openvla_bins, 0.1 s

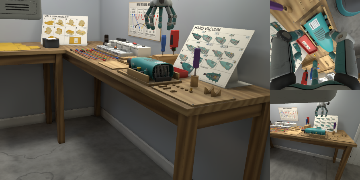R 122 -306 1345, -1 96 29, -53 -25 81, 103, tips 0 -64 147, 54 -17 147, 33 45 147, -34 47 147, -53 -17 147. Base. Camera 1179, 4 -96 -27

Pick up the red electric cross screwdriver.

130 129 132 126 130 130 137 128 130 128 126 128 128 126 126 128 129 126 128 130 129 128 128 128 128
